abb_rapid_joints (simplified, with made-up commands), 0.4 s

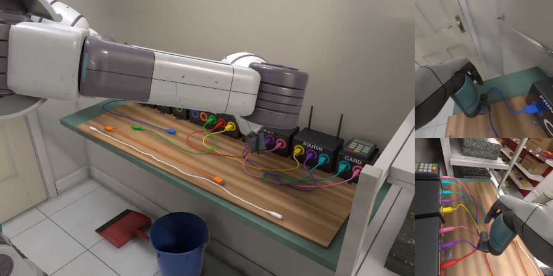R joints 82 43 -93 95 -117 105 4, 663 -301 93, 28 -3 -96, -55 -82 -14, 14, tips 24 34 133, 26 83 135, 9 54 93. L joints 103 53 -125 108 -127 90 -13, 628 413 110, 27 5 -96, 12 -99 -2, 15, tips 24 -33 133, 26 -83 135, 9 -54 93. Torso joints 557. Base. Camera -223 -839 730, 66 55 -51, 64 -77 0
T_ROB_R: MoveAbsJ [81.8,43.0,-93.4,94.8,-117.4,105.0,3.7], v10, fine, tool0;
T_ROB_R: g_MoveTo 14.3;
T_ROB_R: Set_thumb [24.1,33.9,133.0];
T_ROB_R: Set_index [25.9,82.7,134.8];
T_ROB_R: Set_middle [8.7,54.4,92.8];
T_ROB_L: MoveAbsJ [103.1,53.2,-125.0,107.9,-126.8,89.7,-13.2], v10, fine, tool0;
T_ROB_L: g_MoveTo 14.9;
T_ROB_L: Set_thumb [24.3,-33.4,132.9];
T_ROB_L: Set_index [25.6,-83.1,135.5];
T_ROB_L: Set_middle [8.6,-54.4,92.7];
Set_torso [557.1];
Set_base [0.0,0.0,0.0];

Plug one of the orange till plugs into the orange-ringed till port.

T_ROB_R: MoveAbsJ [87.4,38.6,-102.1,93.8,-102.7,106.0,25.8], v150, fine, tool0;
T_ROB_R: g_MoveTo 14.2;
T_ROB_R: Set_thumb [24.1,33.5,133.0];
T_ROB_R: Set_index [26.0,83.4,135.0];
T_ROB_R: Set_middle [8.8,54.7,92.2];
T_ROB_L: g_MoveTo 15.2;
T_ROB_L: Set_thumb [24.3,-33.1,132.9];
T_ROB_L: Set_index [25.5,-82.4,135.5];
T_ROB_L: Set_middle [8.6,-54.4,92.8];
Set_base [-0.1,0.0,0.0];
